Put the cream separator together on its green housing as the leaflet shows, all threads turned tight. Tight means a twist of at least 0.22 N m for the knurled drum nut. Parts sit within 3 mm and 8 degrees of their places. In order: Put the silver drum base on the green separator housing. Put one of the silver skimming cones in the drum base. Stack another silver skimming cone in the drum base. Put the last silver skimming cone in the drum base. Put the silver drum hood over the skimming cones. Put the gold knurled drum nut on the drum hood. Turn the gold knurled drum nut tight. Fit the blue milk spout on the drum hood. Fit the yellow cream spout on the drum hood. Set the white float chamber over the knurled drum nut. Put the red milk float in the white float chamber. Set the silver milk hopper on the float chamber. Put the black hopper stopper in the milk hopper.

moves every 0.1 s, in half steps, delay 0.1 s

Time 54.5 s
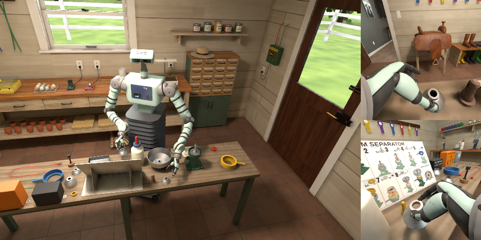C533 R394795581548567444424499435016t513520604i513558605m505538552e344762679 L495802529441574468451500587058t513508604i513412604m505462572e530751632

Li500499500m500501494
Lm500500496
L494504499t500490501i499505501m500500497
L484518493t500484501i500511501
L479526489t500485501i500513501
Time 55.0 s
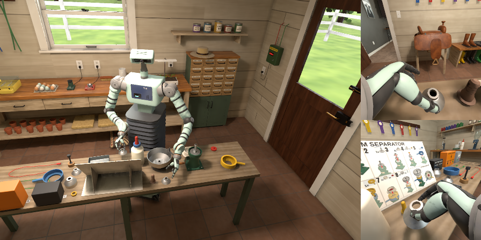C533 R394795581548567444424499435016t513520604i513558605m505538552e344762679 L494803528441574468451500587054t513505604i513414605m505463563e529751631

L480530491501502497500t500488500i500513500
L484528493t500494500i500506500
L488526496t500496500i500506500
R499496503 L491520496t500495500
L493518500t500492500i500507500m500500498
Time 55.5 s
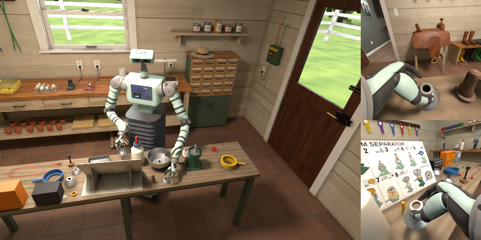C533 R394795581548567444424499435016t513520604i513558605m505538552e344762679 L489812526441575468452500588032t513491604i513429605m505464563e523753627

L496512500t500499500i500502500m500500499
Lt500503500m500500501
Lt500504500i500498500m500500501
hold
hold
Lt500494500i500506500
